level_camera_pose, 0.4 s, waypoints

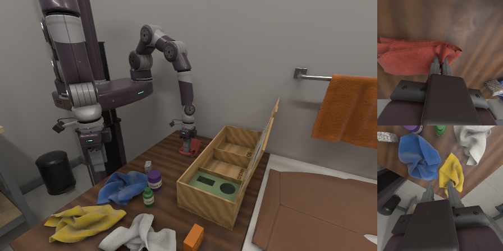R -282 341 470, 0 100 0, 27 0 -96, 36. L -12 509 824, -5 99 -12, -45 -13 -88, 10. Base. Camera 532, 0 41 91, 100 1 0
R430585368500600500527500404036 L497627456495599488455487412010 B500500500

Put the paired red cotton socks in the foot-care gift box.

L505593467501600500455500411005
